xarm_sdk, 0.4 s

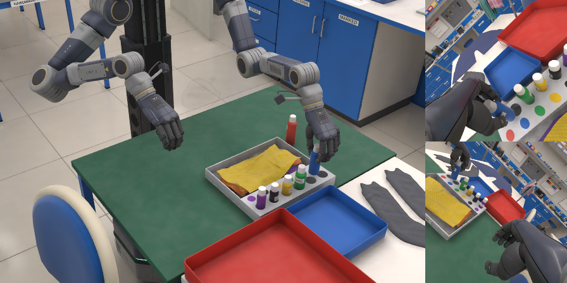R 446 -243 178, 10 2 -99, 97 20 10, 43, tips 15 18 124, 21 76 126, 4 75 126, -13 76 122, -27 78 109. L 683 108 116, 2 -1 -100, -99 14 -2, 25, tips 15 -25 124, 21 -65 126, 4 -65 125, -13 -60 121, -28 -62 109. Base. Camera 1423 -799 958, -66 48 -57, 58 81 0
right.set_servo_cartesian([445.7, -242.8, 177.9, 174.0, 0.1, 101.7])
right.set_gripper_position(378)
right.move_thumb(14.9, 17.9, 124.5)
right.move_index(20.9, 75.8, 126.0)
right.move_middle(3.5, 75.5, 125.7)
right.move_ring(-12.9, 75.9, 121.9)
right.move_little(-27.4, 78.2, 108.9)
left.set_servo_cartesian([683.2, 107.7, 116.3, -179.0, -0.3, -97.9])
left.set_gripper_position(220)
left.move_thumb(14.8, -25.4, 124.4)
left.move_index(21.5, -65.4, 125.7)
left.move_middle(4.2, -65.1, 125.3)
left.move_ring(-12.8, -60.0, 121.4)
left.move_little(-27.8, -61.8, 109.3)
base.move(0.0, 0.0, 0.0)

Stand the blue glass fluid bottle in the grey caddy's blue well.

right.set_servo_cartesian([445.5, -242.6, 178.0, 174.1, 0.0, 101.6])
right.set_gripper_position(380)
right.move_thumb(15.0, 18.0, 124.5)
right.move_index(20.8, 75.8, 126.0)
right.move_middle(3.6, 74.7, 125.6)
right.move_little(-27.2, 78.1, 108.7)
left.set_servo_cartesian([690.4, 91.0, 109.5, -178.7, -0.4, -97.8])
left.set_gripper_position(90)
left.move_thumb(15.9, -36.7, 122.2)
left.move_index(20.7, -57.0, 123.1)
left.move_middle(4.7, -60.4, 123.2)
left.move_ring(-12.8, -59.9, 121.4)
base.move(-0.1, 0.0, 0.0)
